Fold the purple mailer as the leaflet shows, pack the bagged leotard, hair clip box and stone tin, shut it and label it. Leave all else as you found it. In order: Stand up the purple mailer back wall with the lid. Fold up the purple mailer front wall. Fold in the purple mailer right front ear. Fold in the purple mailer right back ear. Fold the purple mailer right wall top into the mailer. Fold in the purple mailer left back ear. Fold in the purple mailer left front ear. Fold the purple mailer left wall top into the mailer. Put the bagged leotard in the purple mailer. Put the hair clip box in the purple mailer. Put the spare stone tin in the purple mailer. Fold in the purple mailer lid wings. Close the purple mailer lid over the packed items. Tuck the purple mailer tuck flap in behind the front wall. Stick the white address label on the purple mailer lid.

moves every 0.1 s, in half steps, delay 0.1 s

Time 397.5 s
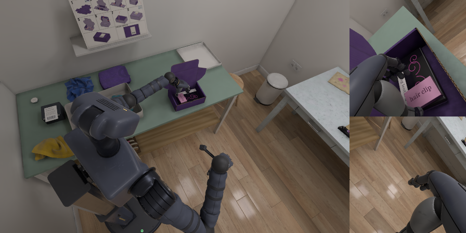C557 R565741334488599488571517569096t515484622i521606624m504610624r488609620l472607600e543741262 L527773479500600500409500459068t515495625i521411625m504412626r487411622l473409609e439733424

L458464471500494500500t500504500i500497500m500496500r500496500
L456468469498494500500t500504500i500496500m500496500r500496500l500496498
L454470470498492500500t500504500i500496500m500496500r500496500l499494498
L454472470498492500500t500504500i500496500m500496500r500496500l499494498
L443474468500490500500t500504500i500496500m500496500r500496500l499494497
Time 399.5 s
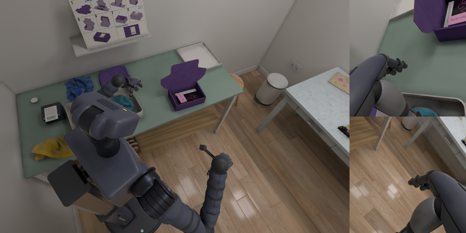C557 R565741334488598488571517569096t515484622i521606624m504610624r488609620l472607600e543741262 L442750458500600500459500409096t515512623i521394624m504394625r488393622l472396602e372742398

L395490515500470500500
L400492513498470500500
L438494508499482502500
L478500503500494502500
L499502502
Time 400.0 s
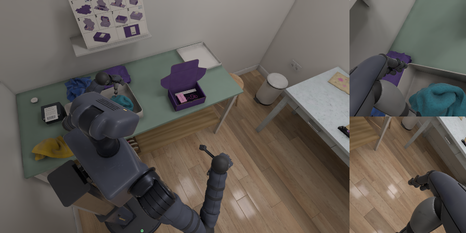C557 R565741334488599488571517569096t515484622i521606624m504610624r488609620l472607600e543741262 L420747461500600500480500402096t515512623i521394624m504394625r488393622l472396602e367742390

hold
hold
hold
B500500496
B500500484
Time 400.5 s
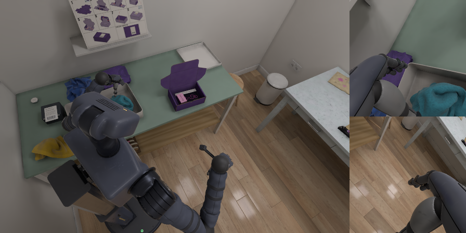C557 R565741334488599488571517569096t515484622i521606624m504610624r488609620l472607600e543741262 L420747461500600500480500402096t515512623i521394624m504394625r488393622l472396602e367742390

B500500466
R501500498 L504500499 B500500450
R501500496 B500500439
R501500496 B500500434
L502498500 B500500434
